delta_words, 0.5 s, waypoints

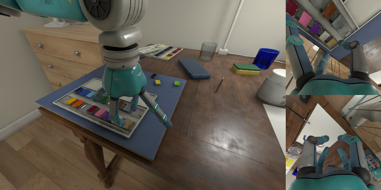R 362 57 9, 0 100 1, -87 -1 49, 34, tips 0 -24 123, 24 0 123, 0 24 123, -24 0 123. L -35 209 207, 1 100 0, 43 0 90, 35, tips 0 25 124, 96 0 109, 0 -24 123, -96 0 109. Base. Head 29 37. Camera 266, 0 60 80, 100 0 0

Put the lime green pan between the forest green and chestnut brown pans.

R right 0t500500500i500500500m500500500r500500500 L right 126 down 1 away 154 tipaway 1 ccw 5 tipleft 1 close 1t500498499i500500500m500500500r500500500 B500500500 E501500
